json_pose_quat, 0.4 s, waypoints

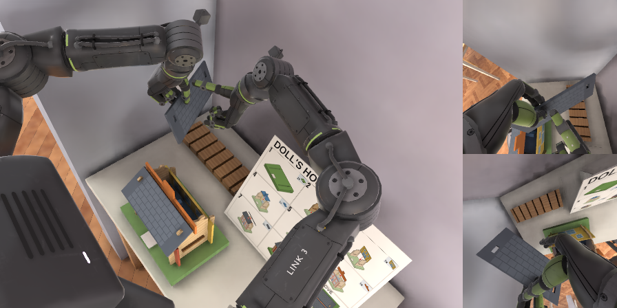R 570 27 1099, -1 95 -31, 0 -31 -95, 96, tips 15 -12 123, 24 106 124, 7 107 126, -10 40 66, -21 39 60. L 543 72 1117, 19 -31 -93, -5 -95 31, 1, tips 15 -38 124, 24 -55 126, 6 -53 125, -10 -43 56, -22 -42 51. Base. Camera 7 -214 1744, 56 16 -81, 36 -93 7
{"right": {"position": [0.570, 0.027, 1.099], "rotation": [0.588, -0.809, -0.001, 0.005], "gripper": 0.096, "thumb": [0.015, -0.012, 0.123], "index": [0.024, 0.106, 0.124], "middle": [0.007, 0.107, 0.126], "ring": [-0.010, 0.040, 0.066], "little": [-0.021, 0.039, 0.060]}, "left": {"position": [0.543, 0.072, 1.117], "rotation": [0.156, 0.983, -0.008, 0.096], "gripper": 0.001, "thumb": [0.015, -0.038, 0.124], "index": [0.024, -0.055, 0.126], "middle": [0.006, -0.053, 0.125], "ring": [-0.010, -0.043, 0.056], "little": [-0.022, -0.042, 0.051]}, "base": [0.000, 0.000, 0.000]}

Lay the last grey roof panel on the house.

{"right": {"position": [0.569, 0.026, 1.101], "rotation": [0.589, -0.808, -0.001, 0.004], "index": [0.024, 0.106, 0.125], "ring": [-0.010, 0.040, 0.065], "little": [-0.021, 0.039, 0.059]}, "left": {"position": [0.542, 0.071, 1.118], "gripper": 0.000, "thumb": [0.016, -0.052, 0.120], "index": [0.023, -0.050, 0.124], "middle": [0.005, -0.047, 0.122]}}
